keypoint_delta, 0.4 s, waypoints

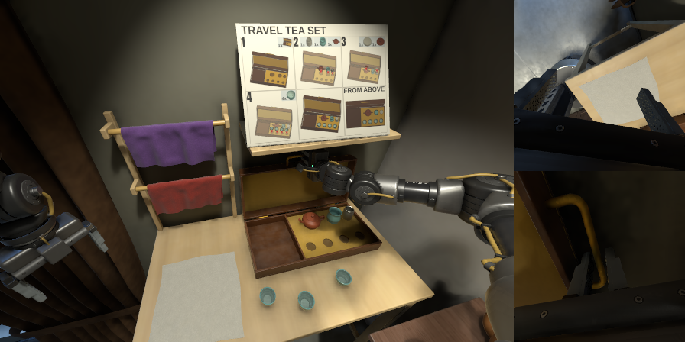R 189 384 648, -23 16 96, -4 -99 16, 18. L -405 421 219, -1 100 0, 45 0 89, 110. Base. Head -14 35. Camera 682, 0 58 81, 100 0 0

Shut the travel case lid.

R500500499500494501501506500 L500500500 E503499
